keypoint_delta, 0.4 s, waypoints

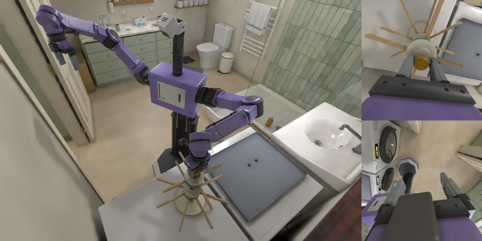R -542 441 824, 0 100 0, -89 0 46, 94. L 92 703 395, 1 100 0, 82 -1 57, 43. Base. Camera 1022, 3 70 71, 100 -4 0

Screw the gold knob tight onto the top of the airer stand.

R500500500 L501499501477501497523500500 B500500500
